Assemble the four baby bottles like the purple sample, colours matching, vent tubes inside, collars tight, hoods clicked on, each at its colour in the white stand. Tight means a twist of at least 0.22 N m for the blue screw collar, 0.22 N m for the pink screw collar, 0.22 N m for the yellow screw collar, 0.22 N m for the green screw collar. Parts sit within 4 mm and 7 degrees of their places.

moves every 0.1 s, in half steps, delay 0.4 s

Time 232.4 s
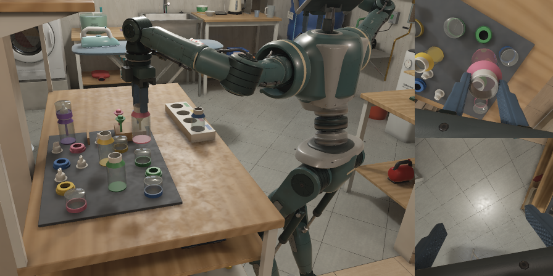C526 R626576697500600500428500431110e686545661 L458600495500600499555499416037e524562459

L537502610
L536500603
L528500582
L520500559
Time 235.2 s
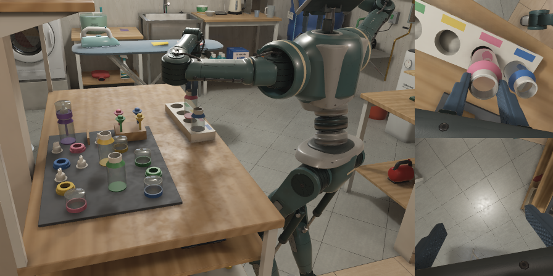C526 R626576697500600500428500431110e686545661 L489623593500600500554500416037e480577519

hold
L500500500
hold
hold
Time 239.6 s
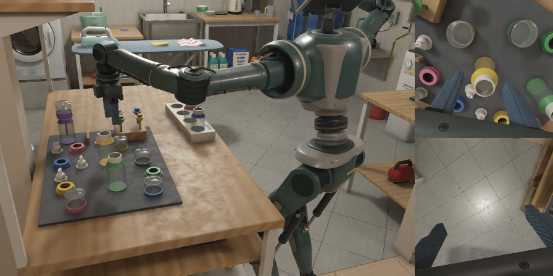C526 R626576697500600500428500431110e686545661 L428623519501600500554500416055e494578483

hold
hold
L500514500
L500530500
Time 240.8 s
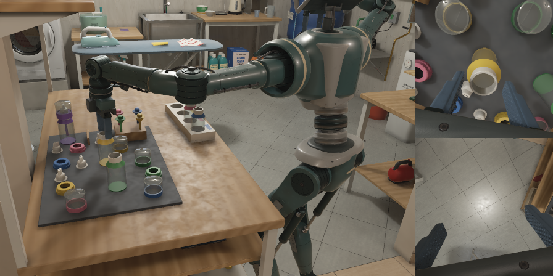C526 R626576697500600500428500431110e686545661 L424633515500600500554500416055e493578484

L500500500500500500474
hold
hold
hold
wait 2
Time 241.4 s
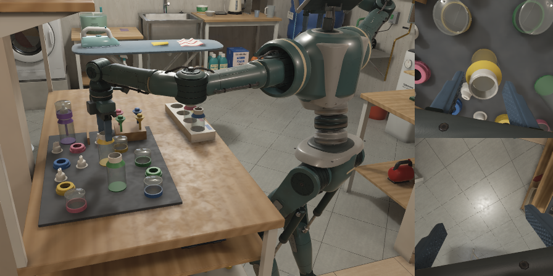C526 R626576697500600500428500431110e686545661 L424634515500600500554500416054e493579484

L500488500
L500468500
L501440503500500500490
L503416503
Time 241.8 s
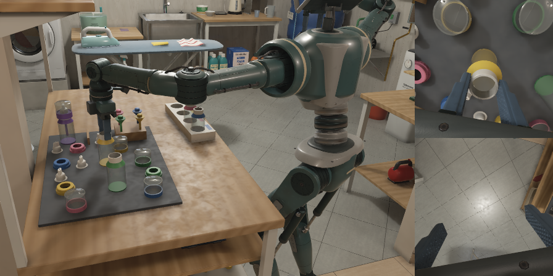C526 R626576697500600500428500431110e686545661 L424634515500600500554500416037e493579484

L508404512
L518404529
L532422551
L545448572
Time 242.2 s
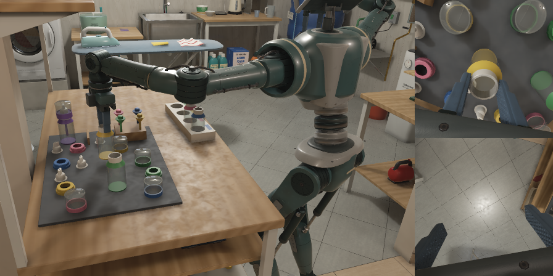C526 R626576697500600500428500431110e686545661 L424626516500600500554500416037e493578484

L552472586
L556488592
L558498593
L558500593
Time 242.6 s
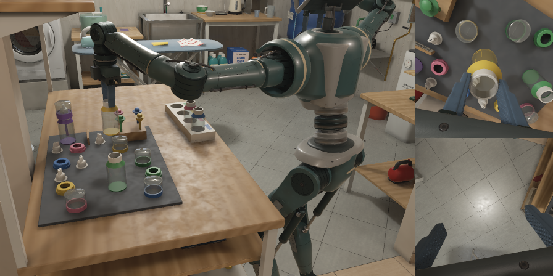C526 R626576697500600500428500431110e686545661 L430607526500600500554500416037e491575487

L556498592e486496533
L557498595e483492539
L555498594
L556498592
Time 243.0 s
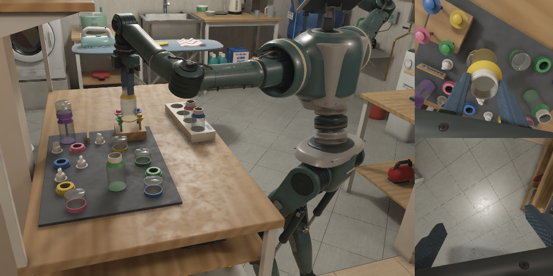C526 R626576697500600500428500431110e686545661 L440605543499600500554500416037e489576490

L558498593
L558498593
Re501500498 L555498594e485484565
L555498594e489480565
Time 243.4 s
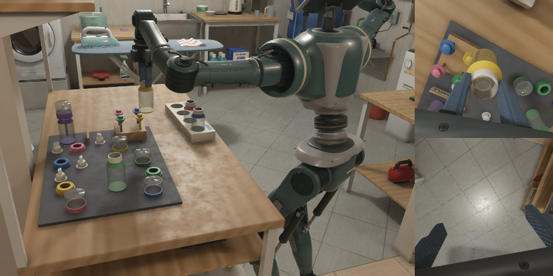C526 R626576697500600500428500431110e686545661 L452605563500600500554500416037e486575498

L556498592e492478569
L556500592e496476575
L554508591e500482576
L553522588
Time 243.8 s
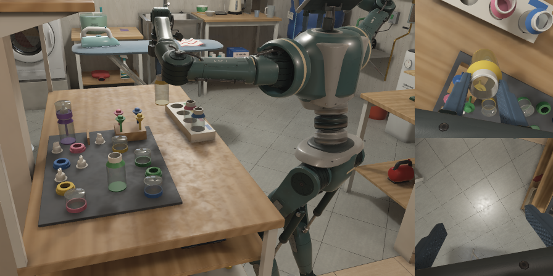C526 R626576697500600500428500431110e686545661 L464605583500600500554500416037e482574512

L544546574
L532570553
L518572529
L508554512
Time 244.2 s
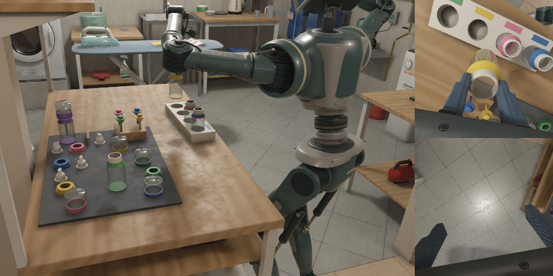C526 R626576697500600500428500431110e686545661 L475606602500600500554500416037e480569527

L501532503
L500516500
L500506500
hold
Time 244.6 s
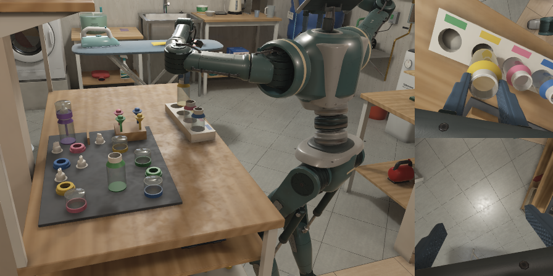C526 R626576697500600500428500431110e686545661 L481619612500600500554500416037e481573537

hold
L499510502
L498522504
L498528504
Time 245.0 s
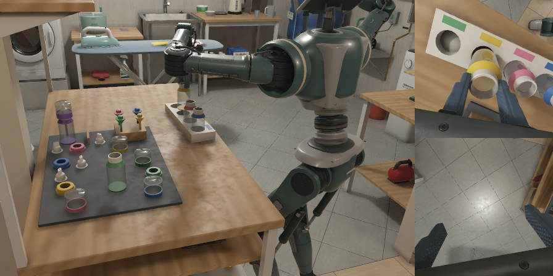C526 R626576697500600500428500431110e686545661 L481622613500600500554500416037e480576537

L499528502
L499530502
L500532500
L500530500
L500524500
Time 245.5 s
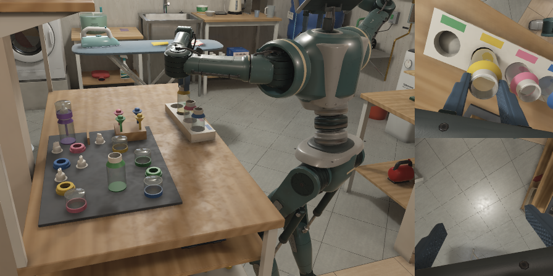C526 R626576697500600500428500431110e686545661 L481626613500600500554500416037e480577538

L500514500
hold
hold
L500500500498500499515
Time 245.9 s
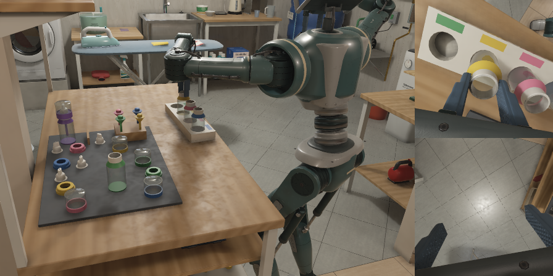C526 R626576697500600500428500431110e686545661 L481632613500600500554500416037e481580538

hold
hold
hold
L500496500
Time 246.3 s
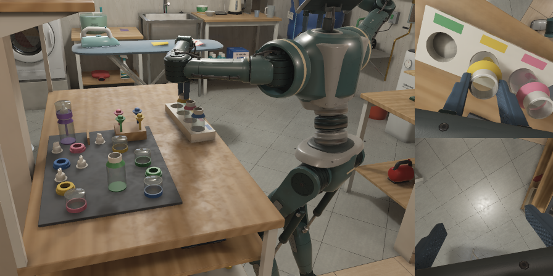C526 R626576697500600500428500431110e686545661 L481634613500600500554500416037e481581537

L500478500
L498458495
L490448467
L481450437
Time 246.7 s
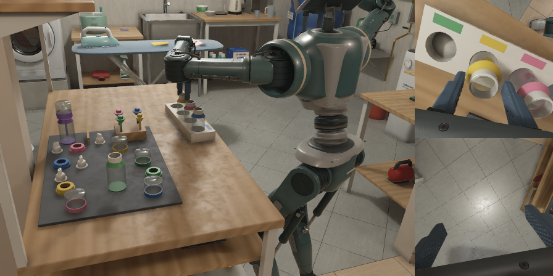C526 R626576697500600500428500431110e686545661 L481634613500600499554499416052e481581538

L472468414
L467488401
L467500396
L467500394
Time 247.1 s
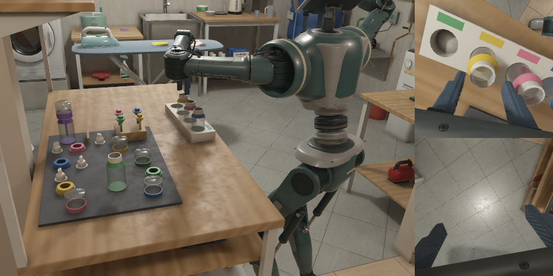C526 R626576698500600500428500431110e686545661 L480627611500600499554499416052e480578536

L467500396e523496401
L466500393e527496403
L466500393e533496410
L467500396
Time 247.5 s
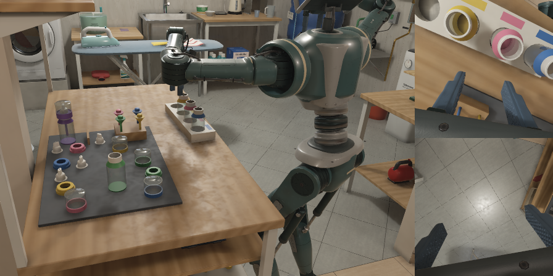C526 R626576697500600500428500431110e686545661 L473623588500600500554500416052e482577511

L467498396
L467498394
L467500394
L467500396
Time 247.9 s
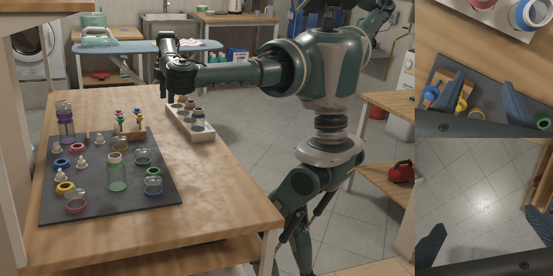C526 R626576697500600500428500431110e686545661 L467623568500600500554500416052e487576496

L465498395
L465498395
L467500396
L467500396e537502464
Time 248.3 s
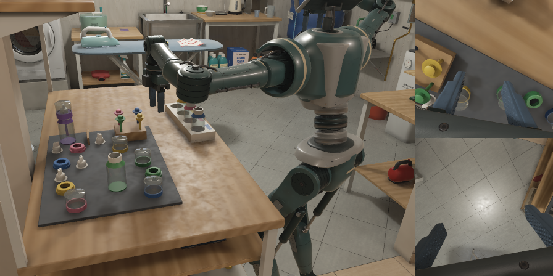C526 R626576697500600500428500431110e686545661 L460622543500600500554500416052e499576477

L466500393e534506467
L466500393500500500503e530506476
L467498396
L467498396
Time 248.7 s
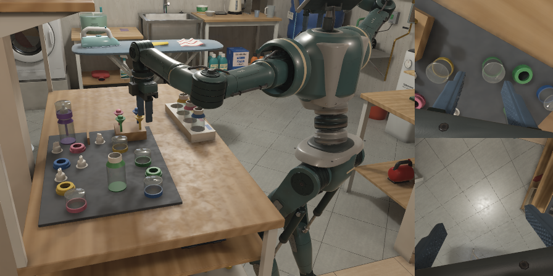C526 R626576697500600500428500431110e686545661 L454622524501600500554499416052e506575470

L467498401
L470500408
L477500431
L484500456
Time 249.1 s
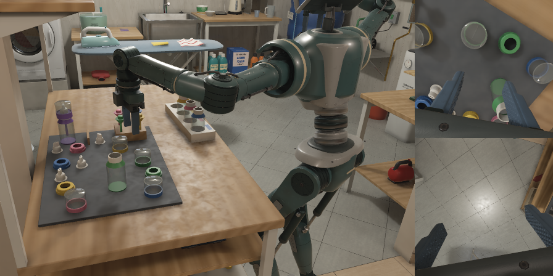C526 R626576697500600500428500431110e686545661 L447622501501600500554500416055e512576465

L491500476
hold
L499500497
hold
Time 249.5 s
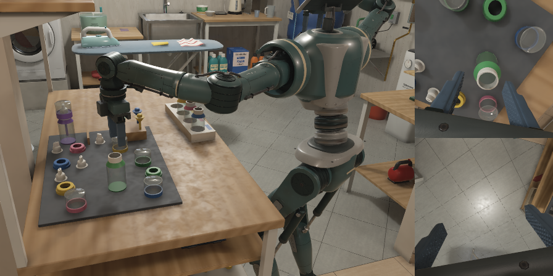C526 R626576697500600500428500431110e686545661 L441622481501600500554500416055e513575464

hold
L499516502
L501532503
L501544503
L499548502502498501500e504506495
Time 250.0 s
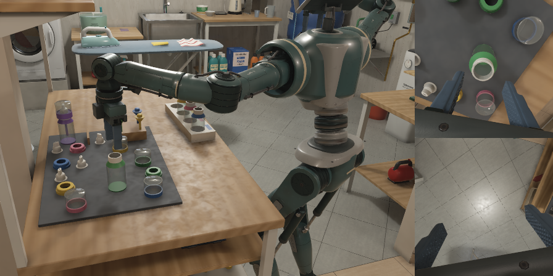C526 R626576697500600500428500431110e686545661 L440621479501600500554499416055e513575464

L498542499e503508497
L498530499501500503500
L500516500
hold
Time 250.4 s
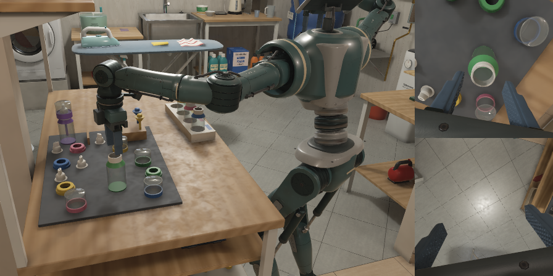C526 R626576697500600500428500431110e686545661 L440629480501600499554499416055e514576463

hold
hold
L500500500500500500474
hold
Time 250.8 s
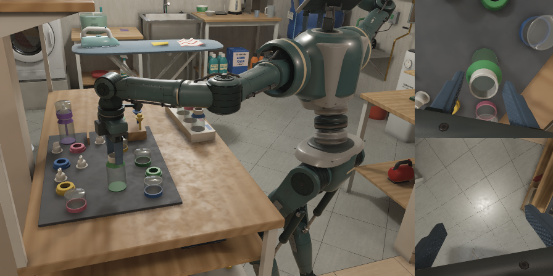C526 R626576697500600500428500431110e686545661 L440634480499600500554500416055e514576463

hold
hold
hold
hold
L500488500
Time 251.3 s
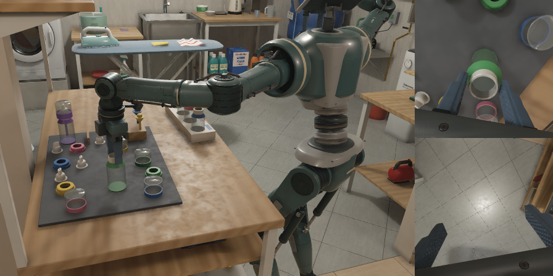C526 R626576697500600500428500431110e686545661 L440634480499600500554500416041e514576463

L500468500
L503444512500500500490
L508424532
L514428558
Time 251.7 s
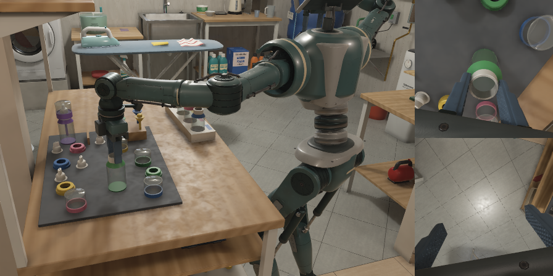C526 R626576697500600500428500431110e686545661 L440634480500600500555500416037e514576463

L521452583
L524474600
L524484606
L524486606
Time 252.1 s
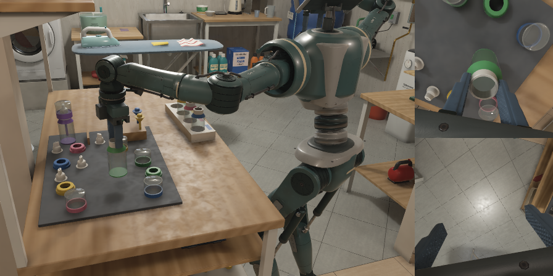C526 R626576697500600500428500431110e686545661 L441621484499600500555501416037e514576463

L526486607
L526486607
L525486609
L524488606
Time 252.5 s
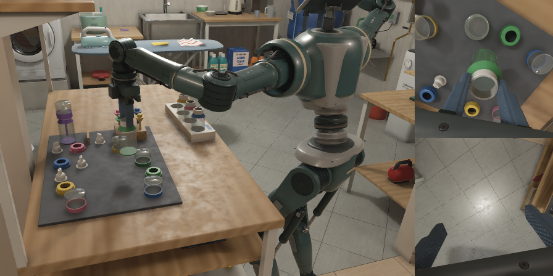C526 R626576697500600500428500431110e686545661 L445616505499600500555500416037e510575466

L524488606
L526486607
Re500500500 L524486606e456494566
L524486606
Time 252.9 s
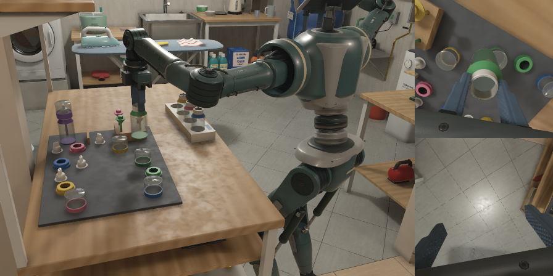C526 R626576697500600500428500431110e686545661 L450613528499600500555500416037e502575473

L525484609500500500500
L526486607
L524486606
L524486606
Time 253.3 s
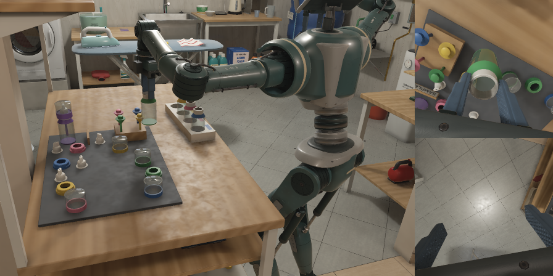C526 R626576697500600500428500431110e686545661 L455610551499600500555500416037e492576485

L524486606
L526486607e485486596
L526486607e493476593
L526486607e500470591
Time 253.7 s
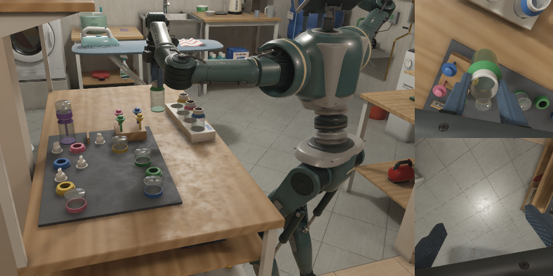C526 R626576697500600500428500431110e686545661 L460607573500600499555500416037e484574502

L524486606e506470596
L524486606
L524490606
L523504604
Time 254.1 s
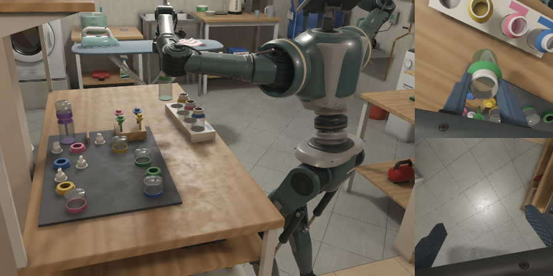C526 R626576697500600500428500431110e686545661 L465605596500600499555500416037e480571523

L521530596
L518560575
L509584545
L500584520
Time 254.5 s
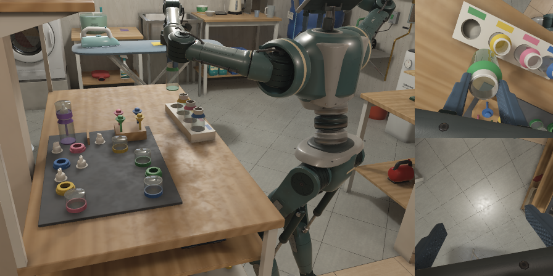C526 R626576697500600500428500431110e686545661 L470602619500600499555500416037e482566544

L499562506
L500534500
L501516498
hold
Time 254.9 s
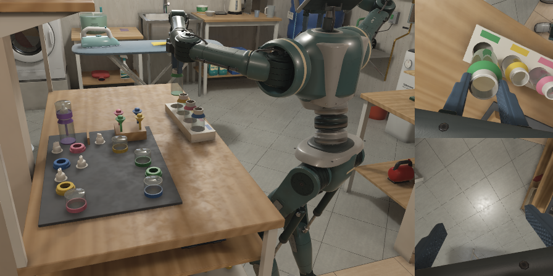C526 R626576698500600500428500431110e686545661 L473616632499600499555500416037e487570559

hold
hold
hold
hold
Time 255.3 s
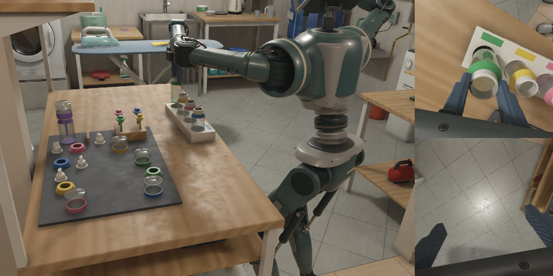C526 R626576697500600500428500431110e686545661 L473622633499600500555500416037e486574558

L498500499
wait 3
L500510500
L501520503
L501528503501500498500
L499528502
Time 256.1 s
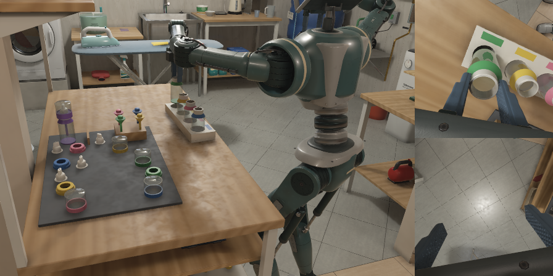C526 R626576697500600500428500431110e686545661 L473622632499600500555500416037e486574558

L500530500
L500532500
L500530500
L500524500
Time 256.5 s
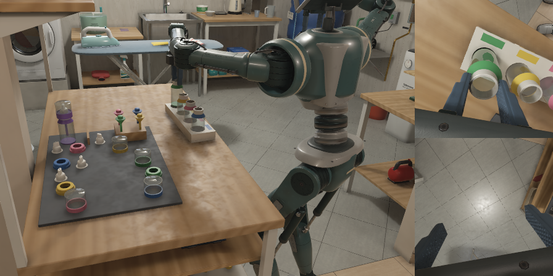C526 R626576697500600500428500431110e686545661 L473627633500600500555500416037e486576559

L500512500
L500504500
hold
hold
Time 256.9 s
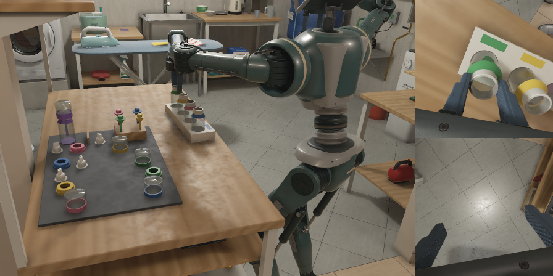C526 R626576697500600500428500431110e686545661 L473633633500600500555500416037e486579558

L500500500500500500516
hold
hold
hold
L500496500
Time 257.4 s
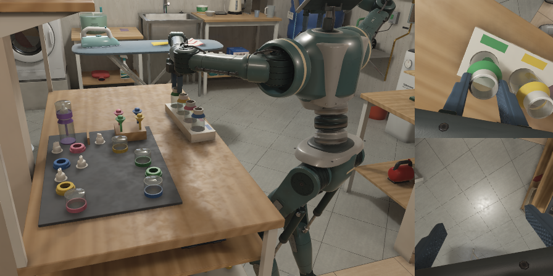C526 R626576697500600500428500431110e686545661 L473634633500600500555500416037e486580558

L499476497
L495458491500500500496
L475462461
L453480427498500499497
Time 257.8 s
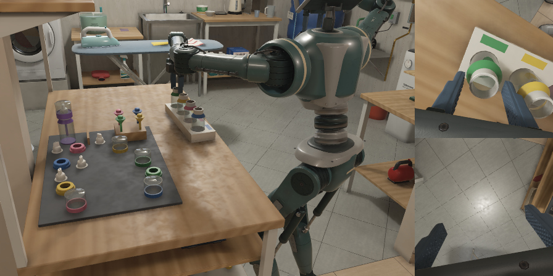C526 R626576697500600500428500431110e686545661 L473634633500600500555500416053e486580558

L439490408
L439492404500500500496
L441492405
L441494405500500500497
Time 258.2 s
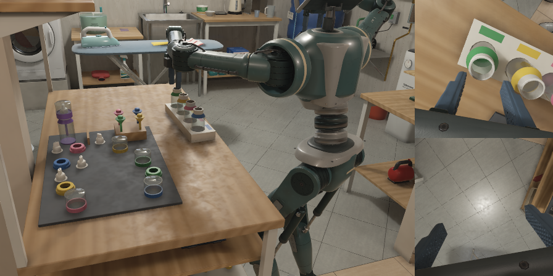C526 R626576698500600500428500431110e686545661 L469628627500600500555500416046e485577555

L438494406
L438494406498500499497
L442494407
L446494413500500500500
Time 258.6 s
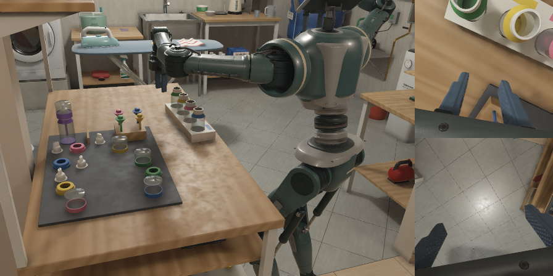C526 R626576697500600500428500431110e686545661 L457626607500600500555500416039e480577537

L458496436
L473498458
L486500481
L493500491
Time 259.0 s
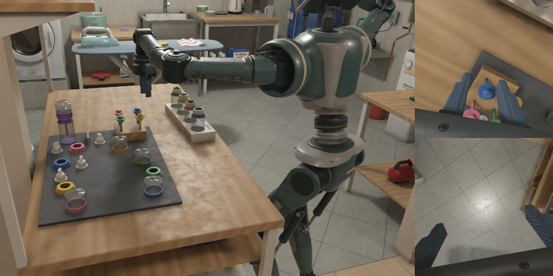C526 R626576697500600500428500431110e686545661 L445625587500600500555500416036e480576522

hold
hold
hold
L499514502
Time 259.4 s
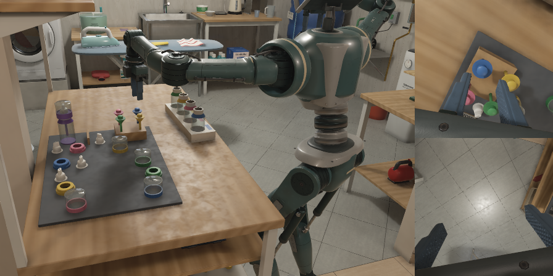C526 R626576697500600500428500431110e686545661 L439624579500600500555500416036e481576516

L498532504
L497546503
L497550501
L498544499
L500534500e502506496
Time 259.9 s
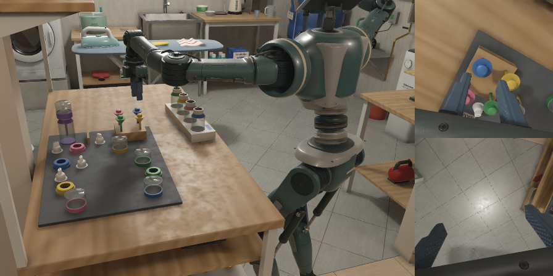C526 R626576697500600500428500431110e686545661 L439625579500600500555500416036e481577516

L500516500e501500498
L500504500e501498498
hold
hold
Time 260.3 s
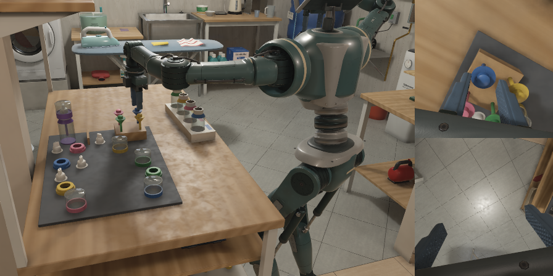C526 R626576697500600500428500431110e686545661 L439635579500600500555500416036e481580516

L500500500500500500474
hold
hold
hold
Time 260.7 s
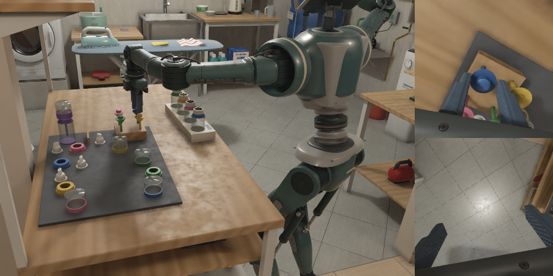C526 R626576697500600500428500431110e686545661 L439637579500600500555500416036e481580516

hold
hold
L500496500
L500478500
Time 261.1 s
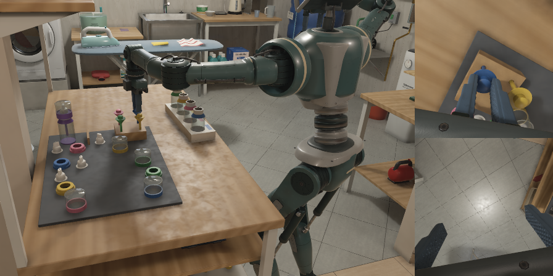C526 R626576697500600500428500431110e686545661 L439637579500600500555500416018e481580516

L502456501
L507440499
L519432497
L551438494
L582448492
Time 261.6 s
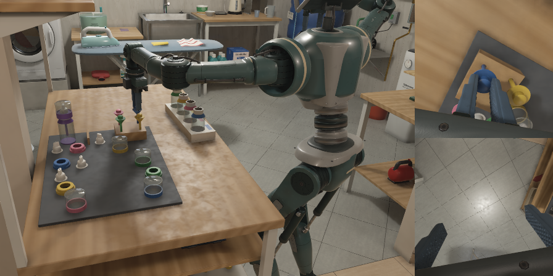C526 R626576697500600500428500431110e686545661 L439632579500600500555500416018e481579516

L599458488
L606460487
L608460488
L610460489
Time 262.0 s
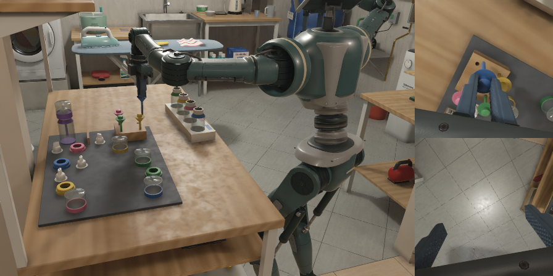C526 R626576697500600500428500431110e686545661 L446621579500600500555500416018e481575513

L608462488
L608462488e506482487
L605464489
L598470490
